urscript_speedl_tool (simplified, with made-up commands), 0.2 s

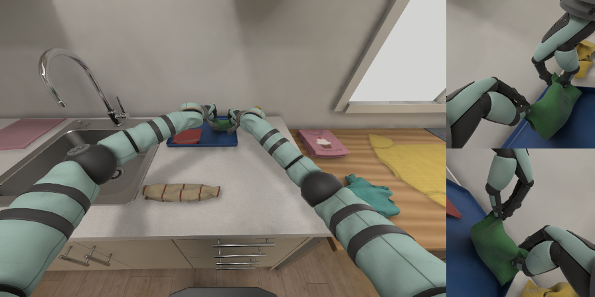R 37 392 603, -15 87 46, -29 -49 82, 0, tips 12 36 103, 17 49 105, 4 50 104. L -44 365 596, 15 87 46, -26 49 -83, 0, tips 17 -39 102, 19 -49 106, 4 -41 103. Base. Head 0 35. Camera 1364, 0 68 73, 100 0 0

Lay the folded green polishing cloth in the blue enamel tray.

right: speedl(in_tool([0.013, -0.051, 0.017, 0.07, 0.01, 0.01]), a=5)
right: rq_move(255)
right: set_thumb([0.000, 0.000, 0.000])
right: set_index([0.000, 0.000, 0.000])
right: set_middle([0.000, 0.000, 0.000])
left: speedl(in_tool([0.016, 0.067, 0.018, -0.06, 0.04, 0.02]), a=5)
left: rq_move(255)
left: set_thumb([0.000, 0.000, 0.000])
left: set_index([0.000, 0.000, 0.000])
left: set_middle([0.000, 0.000, 0.000])
set_base([0.000, 0.000, 0.00])
set_head([0.00, 0.00])
